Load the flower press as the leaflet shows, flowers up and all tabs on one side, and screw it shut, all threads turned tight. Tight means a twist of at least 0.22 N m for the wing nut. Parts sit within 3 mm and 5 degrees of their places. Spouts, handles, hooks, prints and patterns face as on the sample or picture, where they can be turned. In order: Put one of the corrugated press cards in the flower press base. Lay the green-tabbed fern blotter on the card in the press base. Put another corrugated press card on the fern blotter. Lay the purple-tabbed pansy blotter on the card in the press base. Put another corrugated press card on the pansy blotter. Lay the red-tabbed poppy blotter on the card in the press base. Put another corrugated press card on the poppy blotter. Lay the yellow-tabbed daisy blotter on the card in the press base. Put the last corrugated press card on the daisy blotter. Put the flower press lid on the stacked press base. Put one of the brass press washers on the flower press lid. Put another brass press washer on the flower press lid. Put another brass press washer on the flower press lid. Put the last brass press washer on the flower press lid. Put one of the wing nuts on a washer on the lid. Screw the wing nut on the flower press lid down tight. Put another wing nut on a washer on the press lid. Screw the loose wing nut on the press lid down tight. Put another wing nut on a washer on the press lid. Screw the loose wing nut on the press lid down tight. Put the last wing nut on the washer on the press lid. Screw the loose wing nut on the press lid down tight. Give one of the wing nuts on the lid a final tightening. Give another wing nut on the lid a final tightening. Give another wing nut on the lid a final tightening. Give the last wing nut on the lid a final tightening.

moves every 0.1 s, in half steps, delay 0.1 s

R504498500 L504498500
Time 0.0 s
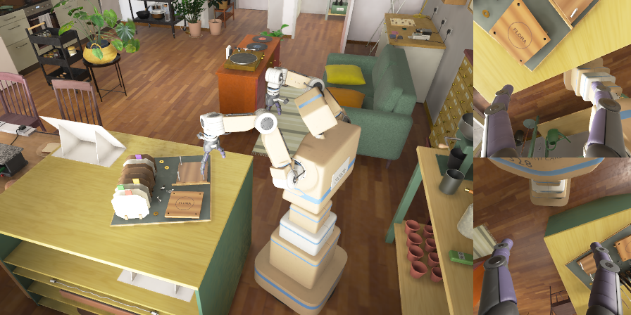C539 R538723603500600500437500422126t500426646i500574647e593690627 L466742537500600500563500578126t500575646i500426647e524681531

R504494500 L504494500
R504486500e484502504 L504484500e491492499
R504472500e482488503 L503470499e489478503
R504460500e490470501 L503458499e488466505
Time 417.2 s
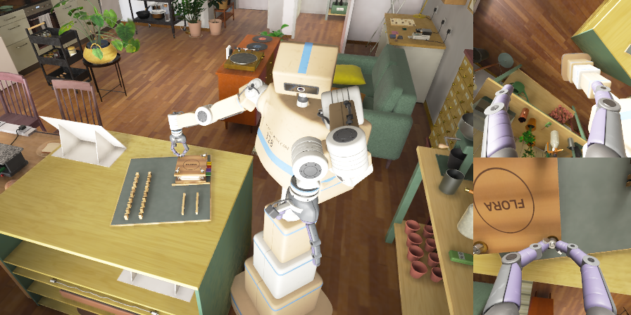C539 R412788612500600500402500518010t500487646i500513646e460702580 L530657368500600500453500588126t500575646i500426647e559598415

R504500498500528500500
R504500498500518500500
R504500498500518500500
R503500499500516500500
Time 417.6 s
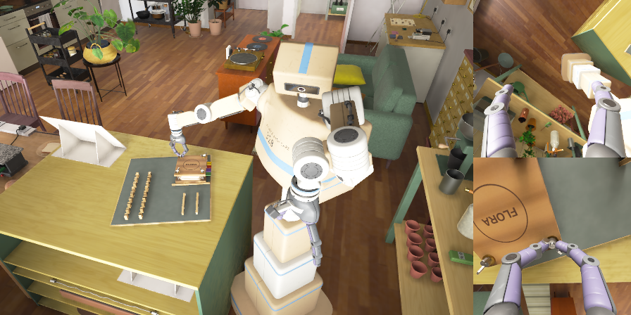C539 R412788612500600500407500536010t500487645i500513646e459700581 L530657367500600500453500588126t500575646i500426647e559598415

R503500499500518500500
R504500498502518501500
R504500498502518501500
R504500498500516500500
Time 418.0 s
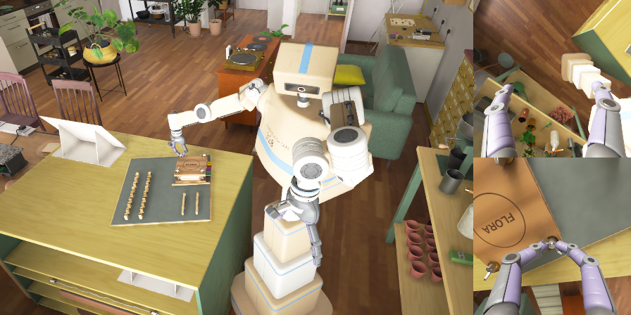C539 R412788612500600501411500546010t500487645i500513646e459699581 L530657367500600500453500588126t500575646i500426647e559598415

R503500499499516502500
R503500499499518502500
R504500498500518500500
R504500498500518500500
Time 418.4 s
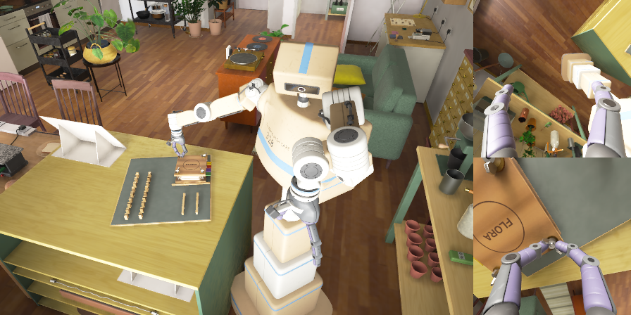C539 R412788612500600500418500558010t500486645i500513646e458699581 L530657367500600500453500588126t500575646i500426647e559598415

R504500498500518500500e502508497
R504500498500518500500
R504500498500518500500
R504500498499518502500
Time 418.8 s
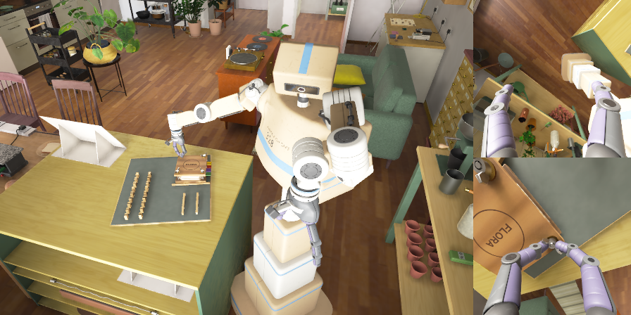C539 R412788612500600501426500567010t500487645i500513646e458699581 L530657367500600500453500588126t500575646i500426647e559598414

R504500498499516502500
R504500498500516500500
R503500499500518500500
R503500499500520500500
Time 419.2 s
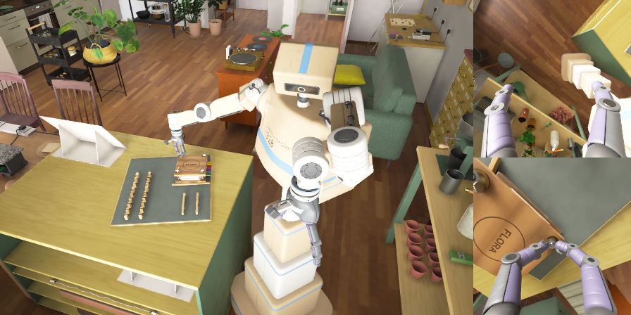C539 R412788612500600500434500575010t500487645i500513646e458699581 L530657367500600500453500588126t500575646i500426647e559598414

R504500498500518500500
R504500498500518500500
R504500498500518500500
R504500498500518500500
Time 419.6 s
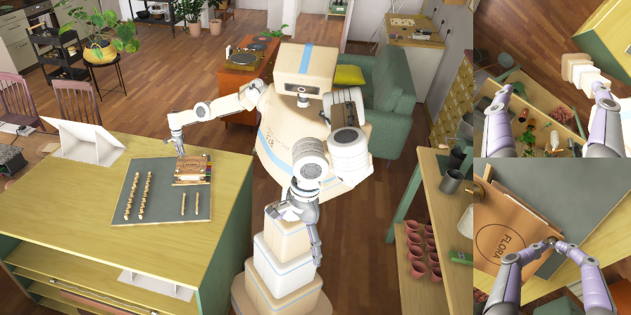C539 R412788612500600500444500583010t500487645i500513646e458698582 L530657367500600500453500588126t500575646i500426647e559598414

R504500498500518500500e503506495
R504500498500518500500
R504500498499518502500
R503500499499520502500
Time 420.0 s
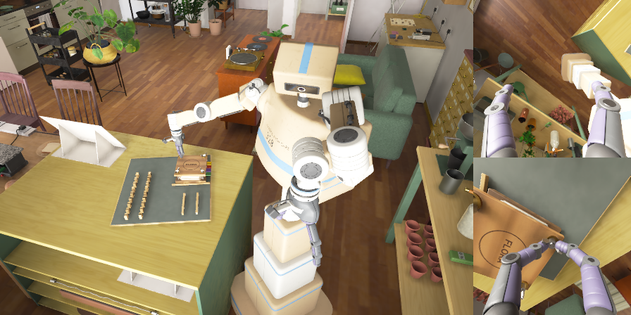C539 R412788612500600501454500589010t500487645i500513646e458698582 L530657367500600500453500588126t500575646i500426647e559598415

R503500499500520500500
R504500498500518500500
R504500498500518500500
R503500499500520500500
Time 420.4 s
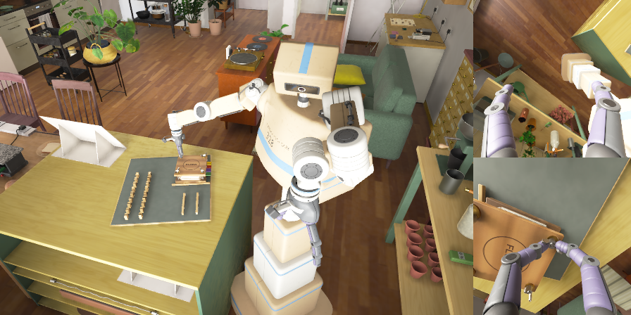C539 R412788612500600500466500594010t500487645i500513646e458698582 L530657367500600500453500588126t500575646i500426647e559598414

R503500499500518500500
R503498499502512501500
hold
R503498499500500500500
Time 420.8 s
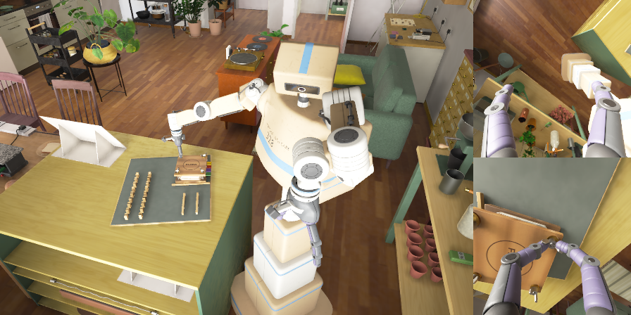C539 R412788612500600501473500596011t500486645i500514646e458697582 L530657367500600500453500588126t500575646i500426647e559598414

hold
hold
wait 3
R503498499500508500500
R503498499500512500500e502506497
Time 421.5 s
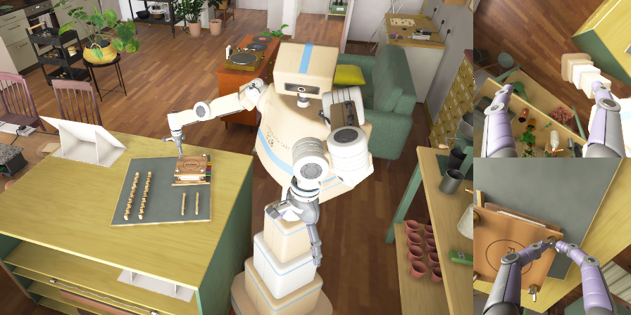C539 R412788612501600501471500596011t500486645i500514646e458697582 L530657367500600500453500588126t500575646i500426647e559598415

R503498499499514502500
R503498499501516503500
R503498499502516501500e501506494
R503498499500516500500
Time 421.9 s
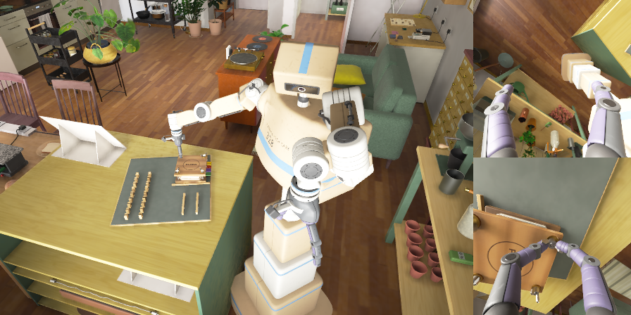C539 R412788612500600500476500597012t500486646i500514646e458698582 L530657367500600500453500588126t500575646i500426647e559598414

R503496499500500500500
hold
hold
hold
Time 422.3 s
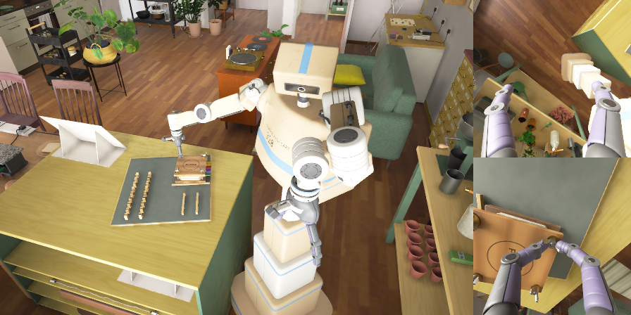C539 R412788612501600501475500597012t500486645i500514646e459699581 L530657367500600500453500588126t500575646i500426647e559598414

hold
R503496499500500500500
hold
hold
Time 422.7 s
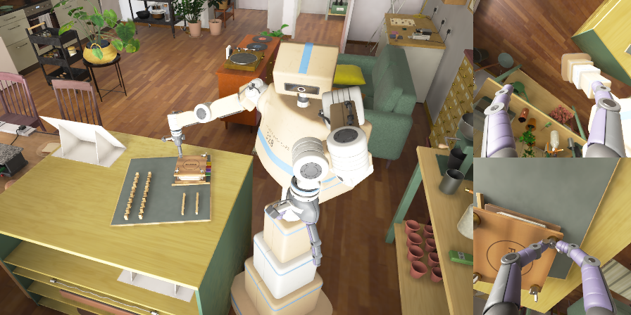C539 R412788612501600501473500596012t500486645i500514646e459699581 L530657367500600500453500588126t500575646i500426647e559598414

hold
Rt500514495
Rt500512495i500483493
Rt500505498i500492497
Rt500498500i500501500
Rt500496500i500503500
Rt500496500
Rt500496501i500503501
R505480499t500497501i500503501
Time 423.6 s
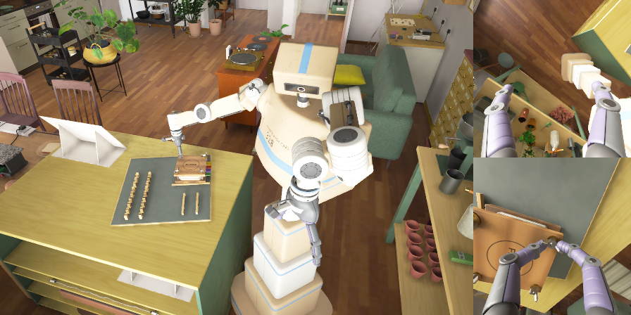C539 R412788612501600501474500597016t500483646i500516646e459699581 L530657367500600500453500588126t500575646i500426647e559598414

R506458497501498503500
R516452489499470502500
R528468477500432500500i500499500
R534486469501406498500t500502500i500499500
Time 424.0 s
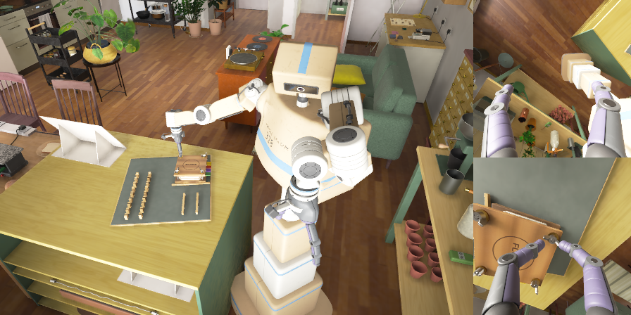C539 R412782612500600500468499595023t500480647i500519647e459701577 L530657368500600500453500588126t500575646i500426647e559598415

R535494467501398498500i500498500
R535498467498398499500e557566498
R535498467498398499500e568566510
R536500466498398499500
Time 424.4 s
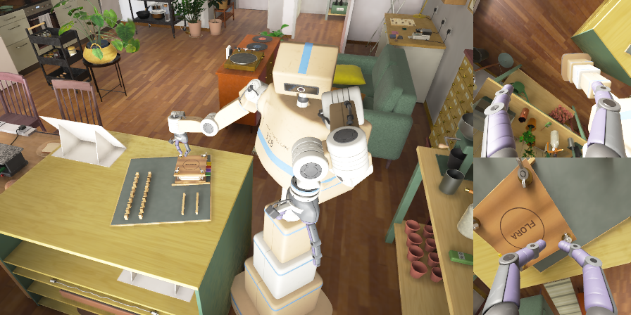C539 R418781606499600501415499553020t500482647i500518647e467713574 L530657367500600500453500588126t500575646i500426647e559598415

R535498467498396499500
R535498467498398499500
R535498467500400500500
R535498467500400500500
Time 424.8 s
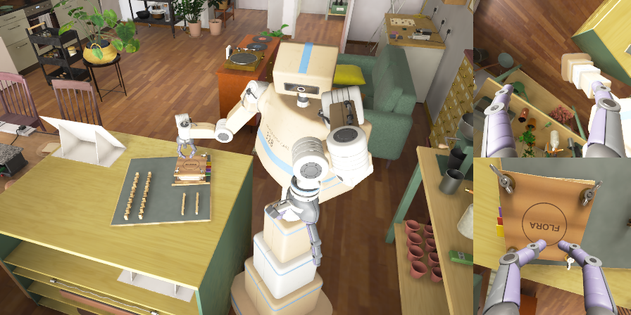C539 R425781599500600500401500483019t500482647i500517647e481723577 L530657367500600500453500588126t500575646i500426647e559598415

R535498467498398499500
R532498470498400499500
R532498470500400500500e538518494
R533498468500400500500e537516496
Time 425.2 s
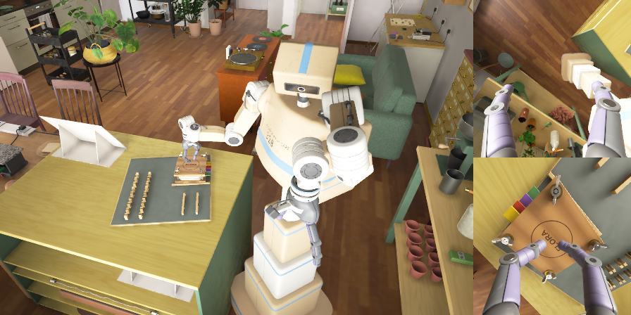C539 R431781592500600500437500422019t500482647i500517647e492729577 L530657367500600500453500588126t500575646i500426647e559598415

R533498468498402499500
R533498468498400499500
R533498471500400500500
R533498471500400500500
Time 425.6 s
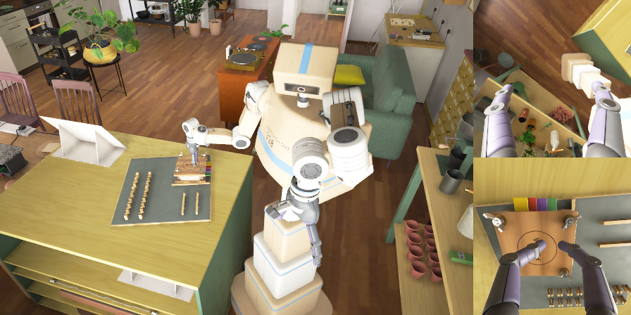C539 R438781586501600500503500400019t500482647i500517647e501733575 L530657367500600500453500588126t500575646i500426647e559598414

R532498470500400500500
R527498474500414500500e530510464
R521498480500436500500e523508460
R514500488500460500500e513504470
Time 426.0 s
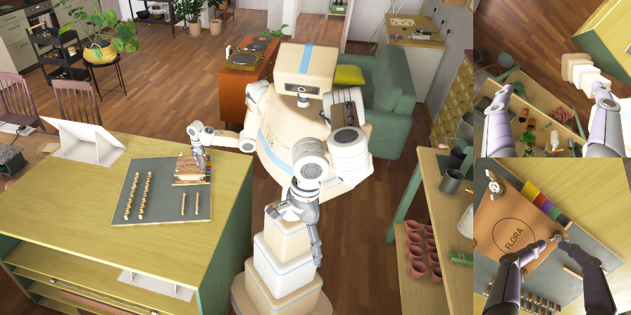C539 R444781580500600501566500425019t500482647i500517647e509735570 L530657367500600500453500588126t500575646i500426647e559598414

R507498495500482500500
hold
hold
hold
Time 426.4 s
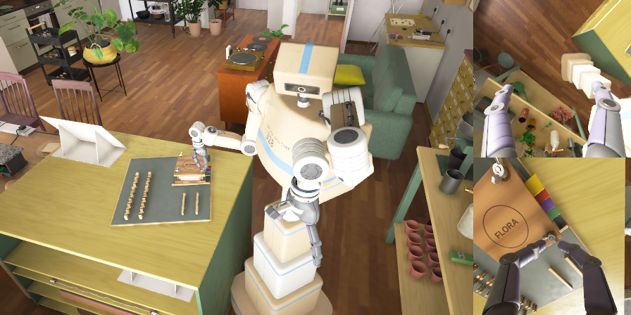C539 R445781578500600501579500438019t500482647i500517647e511735566 L530657367500600500453500588126t500575646i500426647e559598414

hold
R501498503
R501500503
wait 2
R502498501500498500500
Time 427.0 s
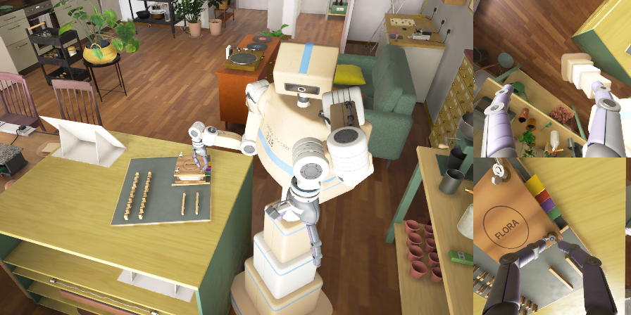C539 R445781578500600501578500438019t500482647i500517647e511735566 L530657367500600500453500588126t500575646i500426647e559598414

R502498501500486500500
R502498501500470500500e495502481
R500500500499452502500
R500502500497442501500e488500461
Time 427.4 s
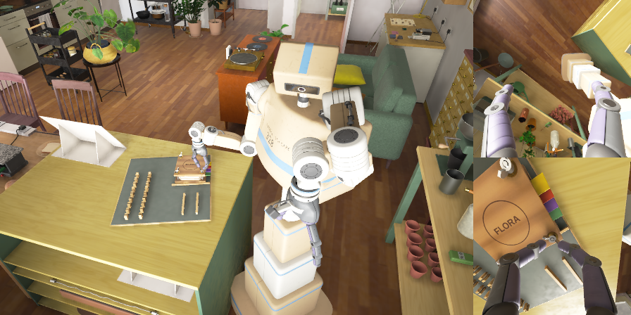C539 R445781578500600501586500450019t500482647i500517647e510736565 L530657367500600500453500588126t500575646i500426647e559598414

R502502501498438499500
R502502501500440500500
R502506501500450500500
R503512499500462500500
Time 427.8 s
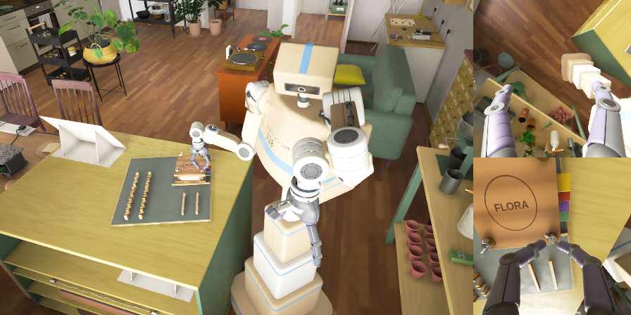C539 R445782578500600500599500490019t500482647i500517647e507735556 L530657367500600500453500588126t500575646i500426647e559598414

R503520502500480500500e485496494
R503524502e494500506
R501516503
R502506501
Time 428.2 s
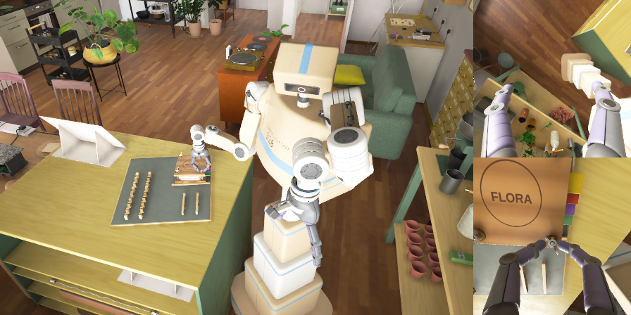C539 R445787578501600500600499502019t500482647i500517647e503734554 L530657367500600500453500588126t500575646i500426647e559598414

hold
hold
R502496501499518502500t500506500i500494500
R502496501500536500500
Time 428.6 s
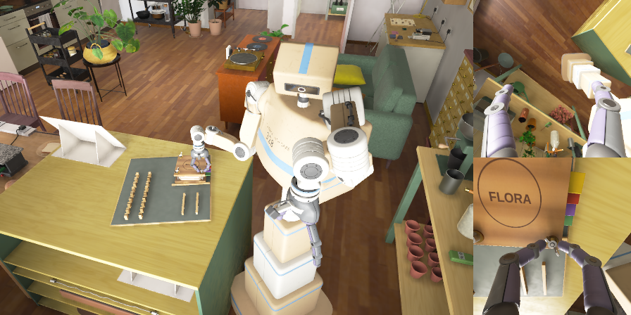C539 R445787578500600500600500501019t500482647i500517647e504735554 L530657367500600500453500588126t500575646i500426647e559598414

R502498501500550500500t500507500i500494500
R502498501500558500500t500503498i500496498
R502498501500572500500t500508496i500488495
R502498501502588501500t500512494i500481491
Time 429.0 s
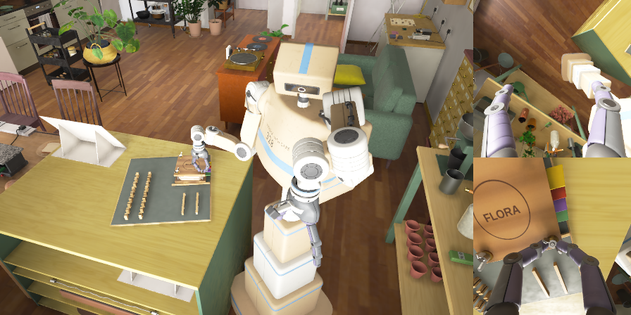C539 R445787578500600499594500465013t500486647i500515647e505735555 L530657367500600500453500588126t500575646i500426647e559598414

R502498501502604501500t500514493i500479490
R502496501500614500500t500514494
R502496501500618500500i500480491
R502496501500618500500
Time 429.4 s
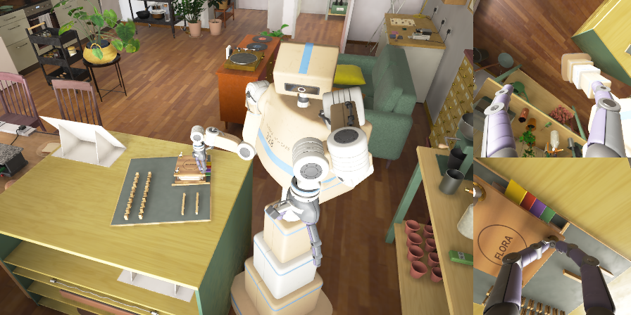C539 R445787578500600500546500411010t500487646i500514647e508736557 L530657367500600500453500588126t500575646i500426647e559598414

R502496501500614500500
R502496501500604500500
R502496501500588500500
R502496501500568500500
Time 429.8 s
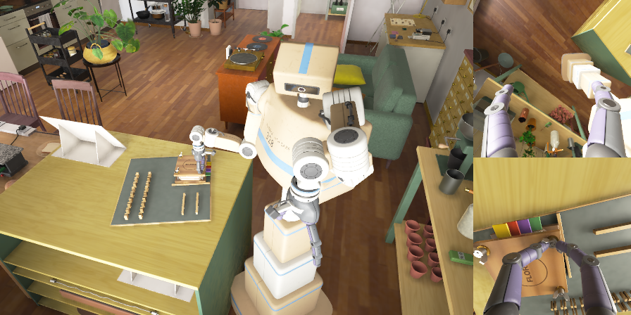C539 R445787578501600500472500404011t500487646i500514647e510736560 L530657367500600500453500588126t500575646i500426647e559598414

R502500501500544500500
R502502501500528500500
R502502501500516500500
R502502501500512500500
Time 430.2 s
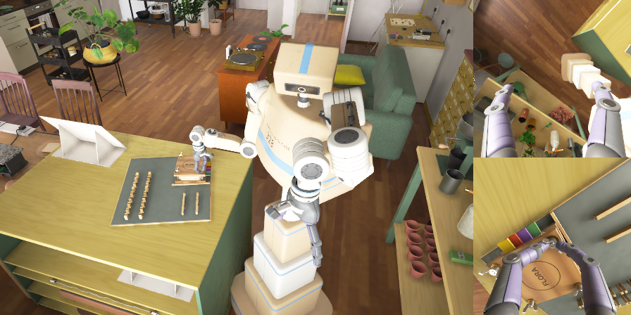C539 R445788578501600500447500415011t500487646i500514647e510736562 L530657367500600500453500588126t500575646i500426647e559598414

R502502501500508500500
R502502501500508500500
R502502501500508500500
R502502501500508500500
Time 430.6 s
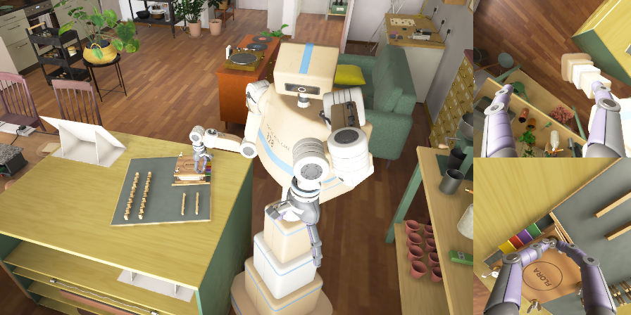C539 R445788578501600500443500418011t500487646i500514647e510736562 L530657367500600500453500588126t500575646i500426647e559598414

R502502501500508500500
R502502501500510500500
R502502501500510500500
R502502501500508500500
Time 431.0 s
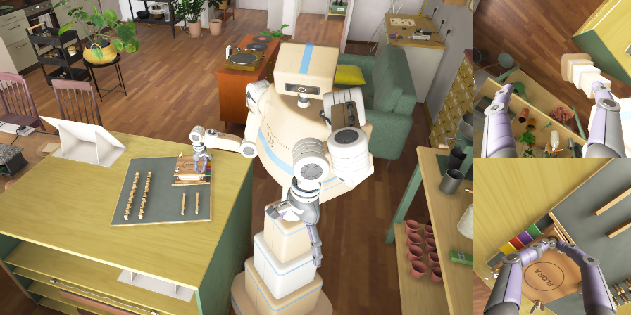C539 R445788578501600500440501420011t500487646i500514647e511736562 L530657367500600500453500588126t500575646i500426647e559598414

R502502501500508500500
R502502501500510500500
R502502501500514500500
R502502501500516500500
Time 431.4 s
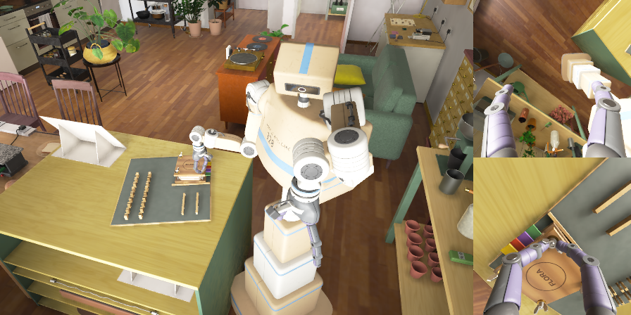C539 R445788578500600501436501423011t500487646i500514647e511736563 L530657367500600500453500588126t500575646i500426647e559598414

R502502501500518500500
R502502501500520500500
R502502501500522500500
R502502501498520499500
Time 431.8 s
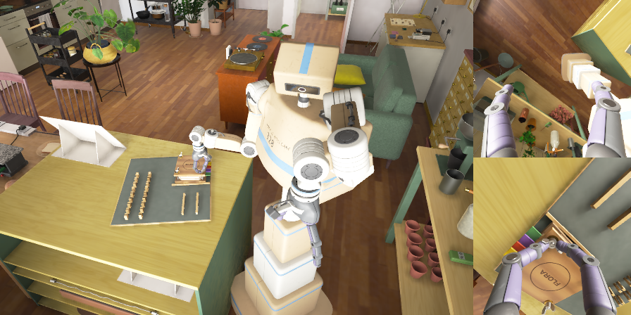C539 R445788578500600501428501431011t500486646i500514647e511736563 L530657367500600500453500588126t500575646i500426647e559598414

R502502501498520499500
R502502501500520500500
R502502501500522500500
R502502501500520500500
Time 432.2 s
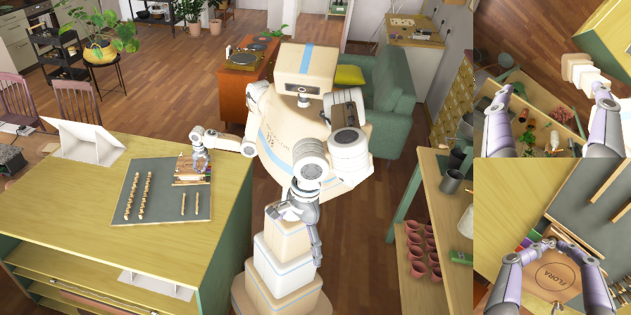C539 R445788578501600500420501440011t500486646i500514647e511736563 L530657367500600500453500588126t500575646i500426647e559598414

R502502501500520500500
R502502501500522500500
R502502501500522500500
R502502501500522500500
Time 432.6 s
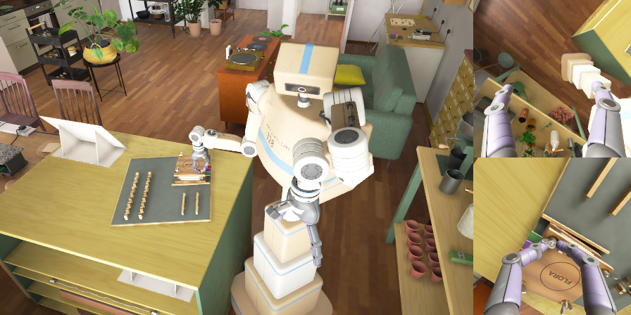C539 R445788578501600500413501450011t500486646i500514647e511736564 L530657367500600500453500588126t500575646i500426647e559598414

R502502501500520500500
R502502501500520500500
R502502501500522500500
R502502501500522500500
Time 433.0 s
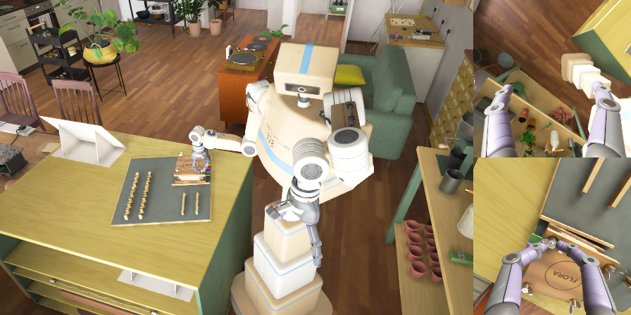C539 R445788578501600500408501461011t500486646i500514647e511736565 L530657367500600500453500588126t500575646i500426647e559598414

R502502501500522500500
R502502501500522500500
R502502501500520500500
R502502501500520500500
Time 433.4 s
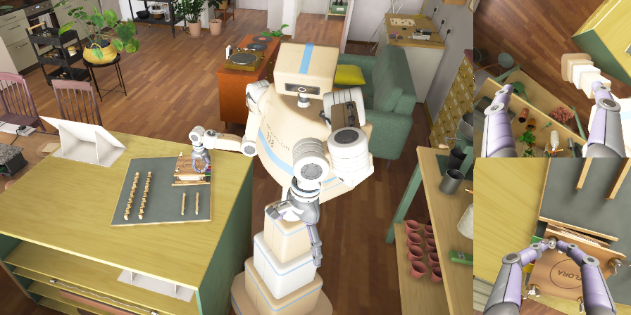C539 R445788578501600500404501472011t500486646i500514647e511736565 L530657367500600500453500588126t500575646i500426647e559598414

R502502501500522500500
R502502501498522499500
R502502501498522499500
R502502501500520500500
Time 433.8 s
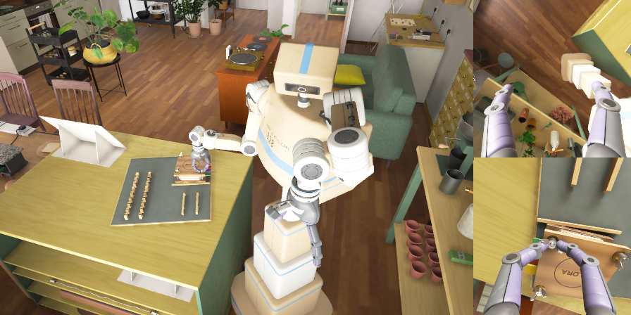C539 R445788578501600500401501484011t500486646i500514647e511736566 L530657367500600500453500588126t500575646i500426647e559598414

R502502501500518500500
R502502501500514500500
R502502501500512500500
R502502501500510500500
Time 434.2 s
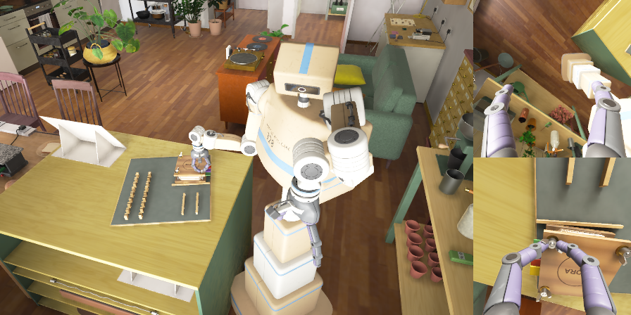C539 R445788578501600500400501492012t500486646i500514647e510736566 L530657367500600500453500588126t500575646i500426647e559598414

R502502501500510500500
R502502501500510500500
hold
R502502501500508500500
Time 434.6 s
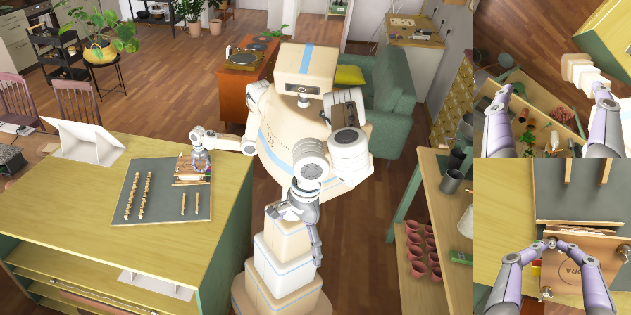C539 R445788578501600500400501495012t500486646i500514647e511736566 L530657367500600500453500588126t500575646i500426647e559598414

hold
hold
R502504501500512500500
R502506501500518500500
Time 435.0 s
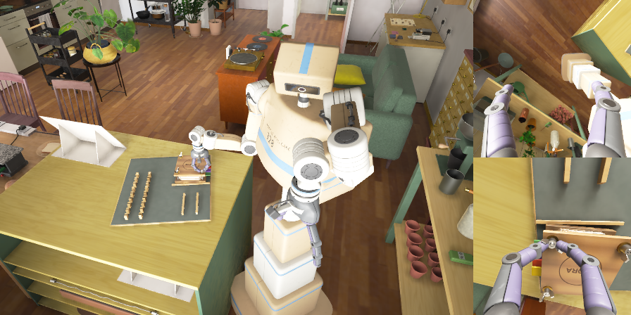C539 R445788578501600500400501497012t500486646i500514647e511736566 L530657367500600500453500588126t500575646i500426647e559598414

R502506501500522500500
R502506501500522500500
R502506501498522499500
R502506501498522499500
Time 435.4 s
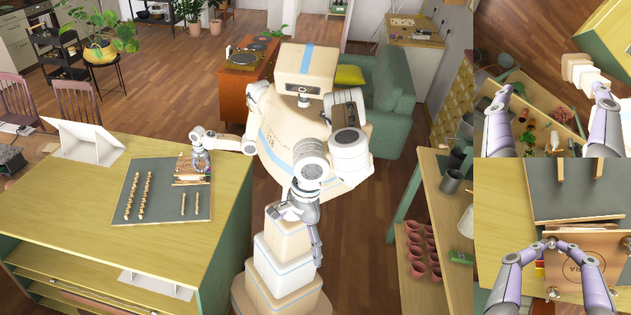C539 R445788578501600500400500508012t500486646i500514647e511736567 L531657367500600500453500588126t500575646i500426647e559598414

R502506501500524500500
R502504501500524500500
R502504501500522500500
R502506501500522500500
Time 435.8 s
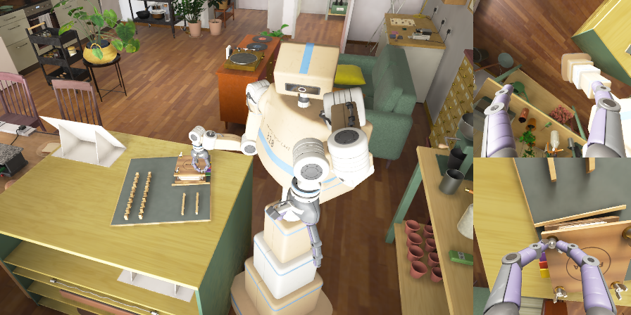C539 R445788578501600500402501520012t500486646i500514646e510736567 L530657367500600500453500588126t500575646i500426647e559598414

R502504501500522500500
R502504501500522500500
R502504501500518500500
R502504501500516500500
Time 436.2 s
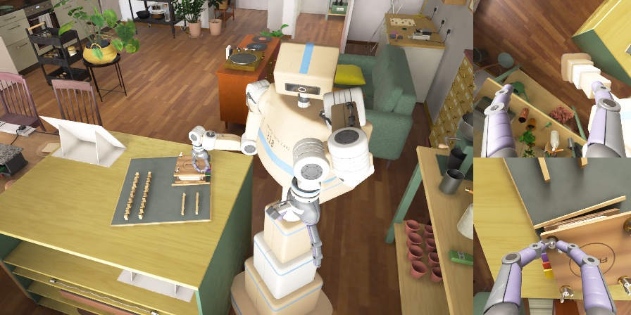C539 R445788578501600500405500531012t500486646i500514646e510736568 L530657367500600500453500588126t500575646i500426647e559598414

R502498501500498500500
R502498501500496500500
hold
hold
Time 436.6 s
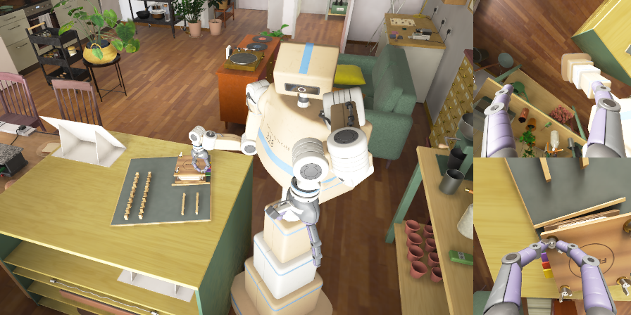C539 R445788578501600500404501528012t500486646i500514647e510736568 L530657367500600500453500588126t500575646i500426647e559598414

hold
R502502501500510500500
R501504503500514500500
R502502501500516500500
R502502501500516500500
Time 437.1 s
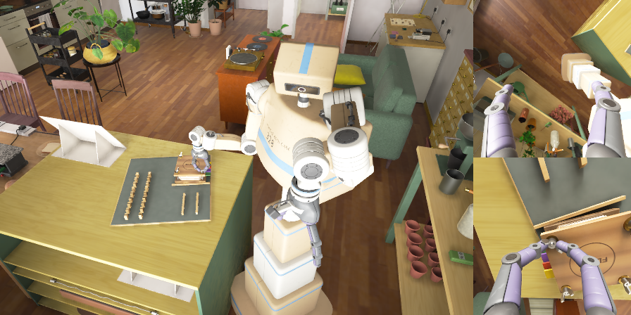C539 R445788578501600500405500531012t500485646i500514647e510735568 L530657367500600500453500588126t500575646i500426647e559598414

R501504503500518500500
R502498501500500500500
R502498501
hold
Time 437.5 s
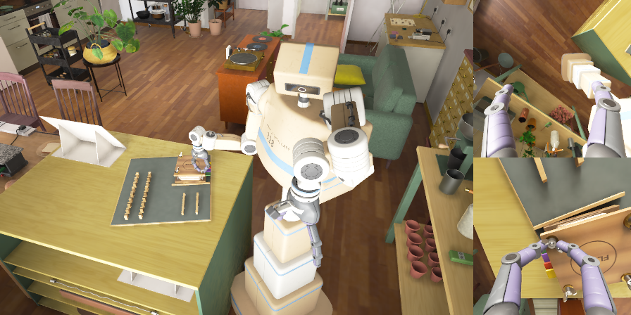C539 R445788578501600500405500532013t500485646i500515647e510735568 L530657367500600500453500588126t500575646i500426647e559598414

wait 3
Rt500512495i500483493
Rt500504498i500493497
Rt500498499i500501499
Rt500497500i500503500
